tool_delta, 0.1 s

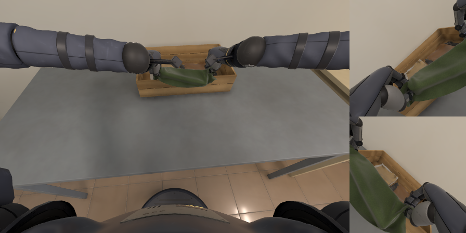R 146 359 485, -7 97 25, -27 -26 93, 0, tips 14 48 121, 22 58 126, 4 55 125, -12 50 122, -27 52 109. L -71 358 463, 2 97 26, -8 26 -96, 0, tips 18 -46 121, 22 -61 125, 4 -58 125, -13 -54 122, -28 -56 110. Base. Head 0 55. Camera 551, 0 82 57, 100 0 0

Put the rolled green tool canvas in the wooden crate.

R500500500500500500500t504518491i498483493m500493497l500500500 L500500500500500500500t500484492i499516494m501506497r500500500l500500500 B542500501 E500500
